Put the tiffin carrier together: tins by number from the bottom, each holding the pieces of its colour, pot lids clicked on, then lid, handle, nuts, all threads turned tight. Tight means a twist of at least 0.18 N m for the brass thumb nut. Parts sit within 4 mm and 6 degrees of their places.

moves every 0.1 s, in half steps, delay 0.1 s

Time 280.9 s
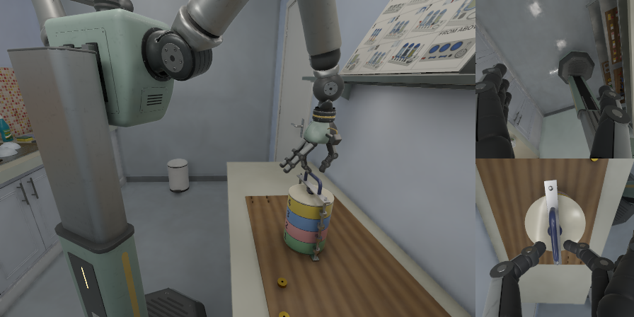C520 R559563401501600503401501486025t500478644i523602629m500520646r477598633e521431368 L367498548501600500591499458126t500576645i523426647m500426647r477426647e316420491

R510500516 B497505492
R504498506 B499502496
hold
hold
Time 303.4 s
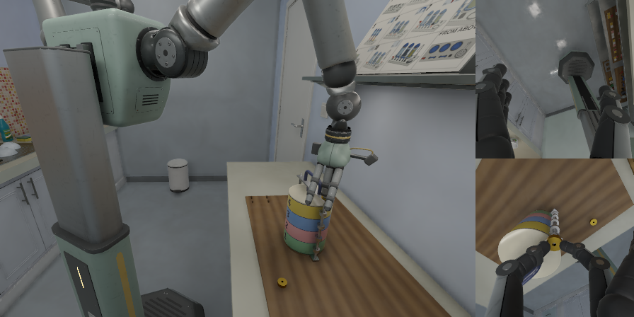C520 R562573383500600500427500431012t500484645i523602629m500514646r477602629e524435370 L368498549501600500590499456126t500576645i523426647m500426647r477426647e315420493

R497506501502612501500t500499500m500500501
R499506502502612501500
R499506502502612501500
R499506502502612501500
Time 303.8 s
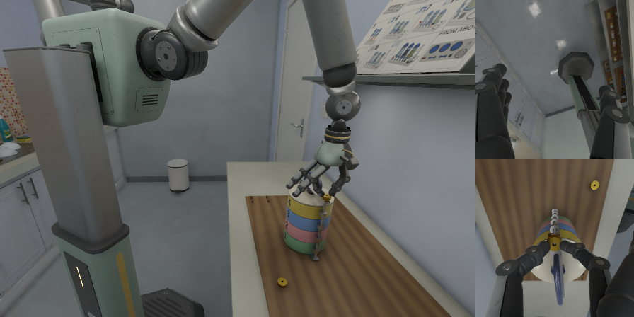C520 R561573383500600500400500497012t500484645i523602629m500515646r477602629e522437365 L368498549501600500590499456126t500576645i523426647m500426647r477426647e315420493

R502504501500612500500m500500502
R502504501500604500500
R502506501500566500500
hold
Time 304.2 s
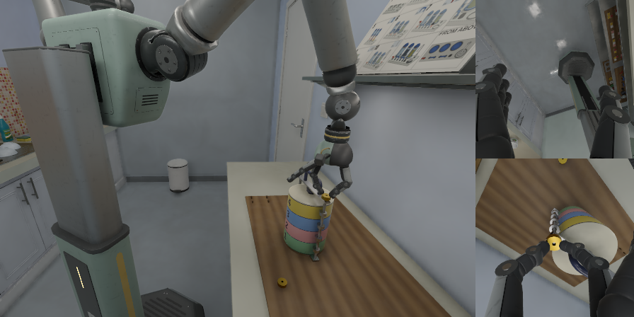C520 R561573383500600500434500575012t500484645i523602629m500514647r477602629e521441358 L368498549501600500590499456126t500576645i523426647m500426647r477426647e315420493

Rm500501501
Rm500502501
R501504498
R501496498
R501490498500494500500
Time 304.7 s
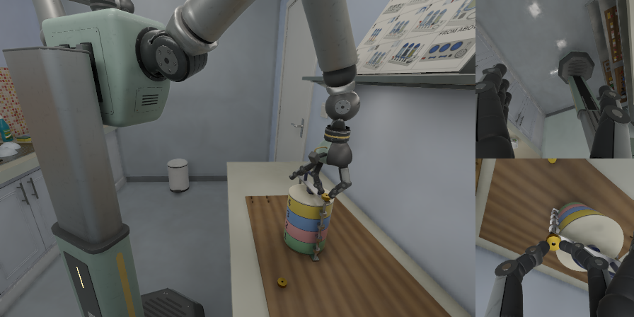C520 R561573384500600500437500578012t500483645i523602629m500514646r477602629e521441358 L368498549501600500590499456126t500576645i523426647m500426647r477426647e315420493

R499490497500456500500
R497494496501414498500m500500499
R495496497501394498500
R495498497498390499500e508480535
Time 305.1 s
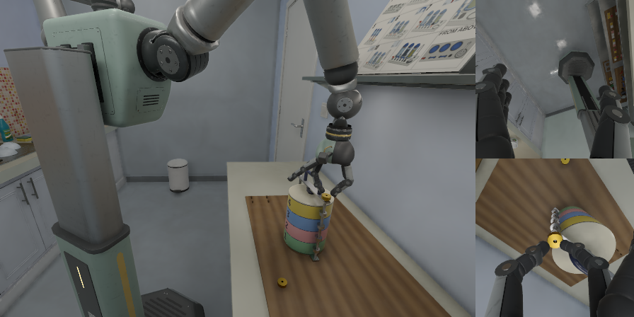C520 R562572383500600500410500544014t500483645i523602629m500515647r477602629e521438362 L368498549501600500590500456126t500576645i523426647m500426647r477426647e315420493

R496498498498390499500
R498498499500390500500
R498498499500390500500
R499500497501390498500
